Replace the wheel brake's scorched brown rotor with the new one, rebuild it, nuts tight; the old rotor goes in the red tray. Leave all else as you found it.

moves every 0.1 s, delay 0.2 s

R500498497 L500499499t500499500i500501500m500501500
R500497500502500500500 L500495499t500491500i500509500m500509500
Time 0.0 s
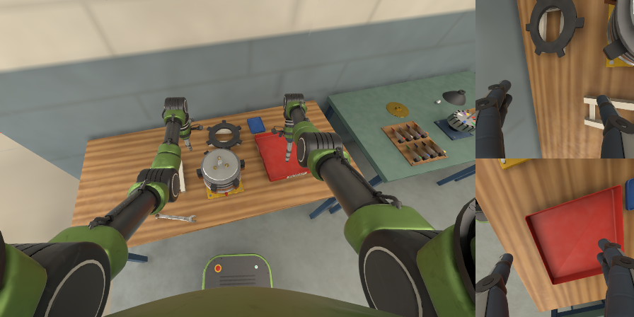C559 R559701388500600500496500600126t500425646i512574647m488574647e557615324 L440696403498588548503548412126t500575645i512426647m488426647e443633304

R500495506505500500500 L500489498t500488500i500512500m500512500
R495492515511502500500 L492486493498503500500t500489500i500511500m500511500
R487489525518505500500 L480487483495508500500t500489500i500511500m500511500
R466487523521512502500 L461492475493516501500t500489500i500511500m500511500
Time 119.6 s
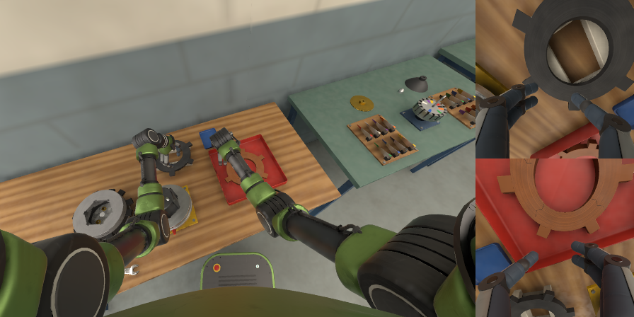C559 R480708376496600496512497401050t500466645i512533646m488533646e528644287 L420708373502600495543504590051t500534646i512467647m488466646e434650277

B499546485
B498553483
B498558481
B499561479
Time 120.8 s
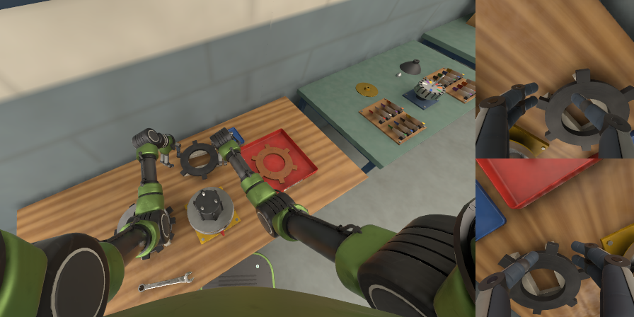C559 R482708377496600496512497401050t500466645i512533646m488533646e531644287 L422708374502600495543504590051t500534646i512467647m488466646e436650277

hold
hold
R502499499
hold
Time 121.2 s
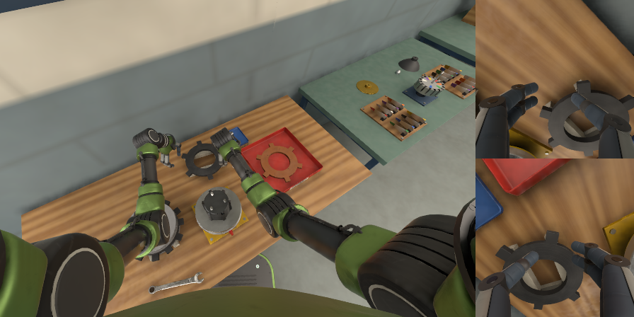C559 R482708376496600496512497401050t500466645i512533646m488533646e532644287 L422708374502600495543504590051t500534646i512467647m488466646e438650277

hold
hold
hold
hold
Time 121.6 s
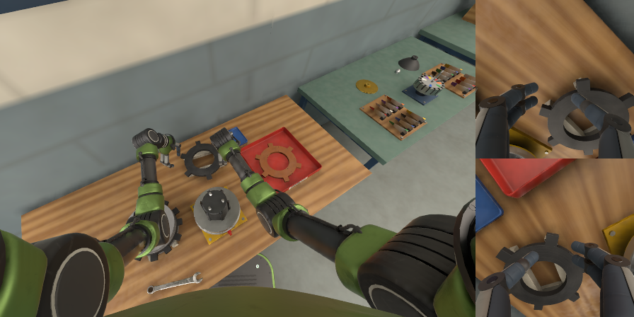C559 R481708376496600496512497401050t500466645i512533646m488533646e530644287 L421708373502600495543504590051t500534646i512467647m488466646e435650277

hold
L502499500
R503500499 L503500505
R504502500 L503501512
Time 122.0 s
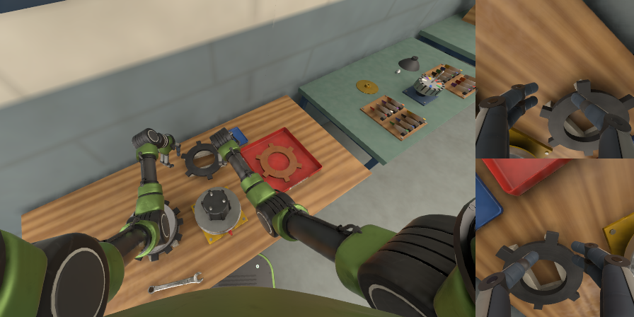C559 R481708376496600496512497401050t500466645i512533646m488533646e531644287 L421708373502600495543504590051t500534646i512467647m488466646e436650277

R507504501 L506503525
R510506502 L509504534
R510505502 L509504534
R508504501 L508503528501500500500
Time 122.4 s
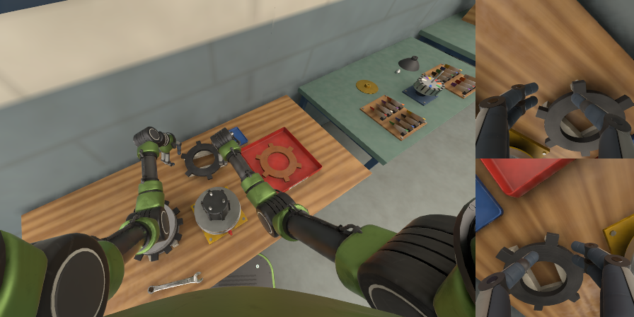C559 R483709377496600496512497401050t500466645i512533646m488533646e531644287 L423709380502600495543504590051t500534646i512467647m488466646e435648283

R505502500 L505501516
L503500507
hold
hold
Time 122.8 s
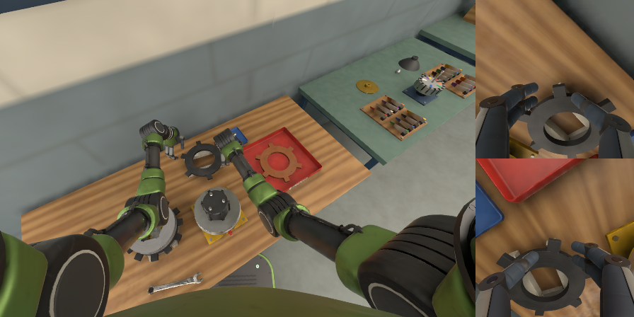C559 R484710377496600496512497401050t500466645i512533646m488533646e532644287 L424710387502600495543504590051t500534646i512467647m488467646e435644289

R501499499
hold
R502502500t500505500i500495500m500495500 L501501500t500495500i500505500m500505500
R502506500 L502506501500501500500
R503514501t500505500i500495500m500495500 L504514502t500495500i500505500m500505500
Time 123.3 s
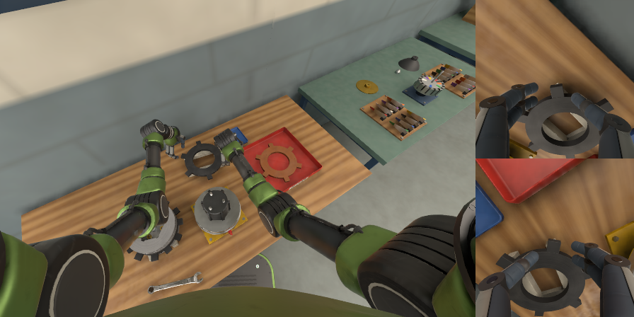C559 R484711377496600496512497401048t500467645i512532646m488532646e532644287 L424711387502600495543503590049t500533646i512467647m488467646e435644290

R502524502501500499500t500505500i500495500m500495500 L507525502t500495500i500505500m500505500
R501528502t500505500i500495500m500495500 L508529502t500495500i500505500m500505500
R499526502t500505500i500495500m500495500 L508527500t500495500i500505500m500505500
R498518500t500505500i500495500m500495500 L506518500t500495500i500505500m500505500
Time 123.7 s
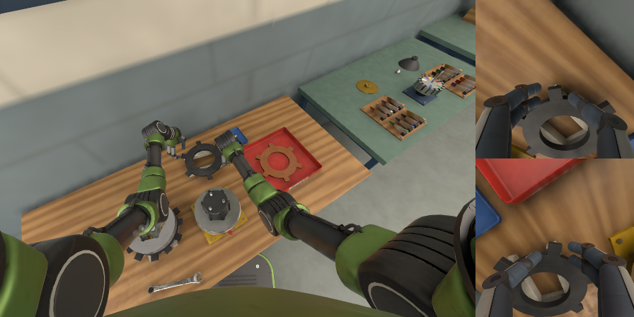C559 R485716378497600496512497401037t500473645i512527646m488527646e531643289 L425716388502600495544503590038t500528646i512473647m488473646e435642292

Rt500505500i500495500m500495500 Lt500495500i500505500m500505500
Rt500505500i500495500m500501500 Lt500495500i500505500m500501500
Rt500505500i500495500m500501500 L501500498t500495500i500505500m500499500
Rt500505500i500495500 Lt500495500i500505500m500499500
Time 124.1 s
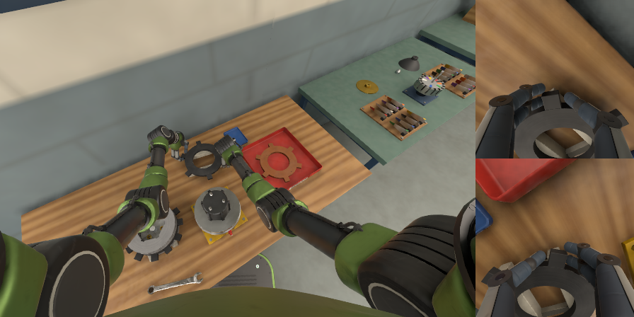C559 R484722378497600497512497401026t500479645i512521646m488522647e530642290 L427722388502600495544503590026t500522646i512479647m488477647e435641293

Rt500505500i500495500 Lt500495500i500505500
Rt500499500i500495500 Lt500497500i500505500
R501499499t500499500i500495500 Lt500500499i500505500
Ri500495500 Lt500501500i500506500
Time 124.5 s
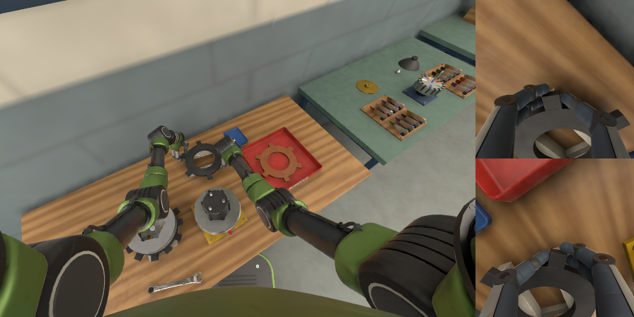C559 R484722378497600497512497401019t500484646i512516646m488524647e530642290 L427722388502600495544503590019t500517646i512484647m488476647e435641293

Ri500495500 Li500506500
Ri500495500 Li500506499
Ri500494500 Li500507499
Ri500494499 Lt500495498i500505498m500503499
Rt500505498i500495498m500496499 Lt500488495i500509496m500509498
